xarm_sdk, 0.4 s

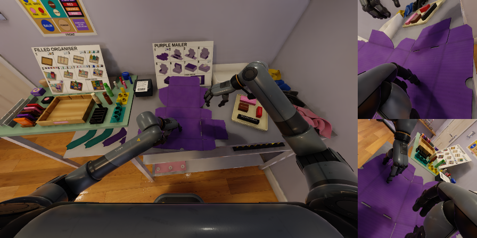R 556 -182 152, 9 0 -100, 19 98 2, 42, tips 17 18 123, 26 76 125, 6 76 124, -15 76 121. L 459 35 18, 1 0 -100, -68 73 -1, 56, tips 17 3 123, 28 -95 126, 6 -44 75, -13 -41 67. Base. Head 0 53. Camera 122 0 591, 61 0 -79, 0 -100 0
right.set_servo_cartesian([555.8, -182.4, 152.1, 178.9, 5.2, 169.1])
right.set_gripper_position(368)
right.move_thumb(16.7, 17.7, 123.3)
right.move_index(26.2, 75.7, 124.8)
right.move_middle(5.6, 75.9, 124.3)
right.move_ring(-15.2, 76.1, 120.7)
left.set_servo_cartesian([458.6, 35.0, 17.6, -179.4, 0.4, -137.2])
left.set_gripper_position(498)
left.move_thumb(16.9, 3.1, 123.3)
left.move_index(28.0, -95.3, 125.6)
left.move_middle(5.6, -43.9, 74.8)
left.move_ring(-13.1, -40.6, 67.1)
base.move(0.0, 0.0, 0.0)
head.move(0.0, 52.7)

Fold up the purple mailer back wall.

right.set_servo_cartesian([562.2, -214.3, 151.5, 179.9, -5.1, 163.0])
right.set_gripper_position(369)
right.move_thumb(16.7, 18.0, 123.3)
right.move_index(26.6, 76.0, 124.9)
right.move_middle(5.6, 75.3, 124.3)
right.move_ring(-15.3, 76.1, 120.7)
left.set_servo_cartesian([457.5, 36.9, 5.7, -179.9, 0.4, -137.4])
left.set_gripper_position(368)
left.move_thumb(16.9, -4.9, 125.3)
left.move_index(27.0, -89.4, 125.6)
left.move_middle(5.6, -43.9, 74.9)
left.move_ring(-13.2, -40.6, 67.2)
base.move(0.1, 0.0, 0.0)
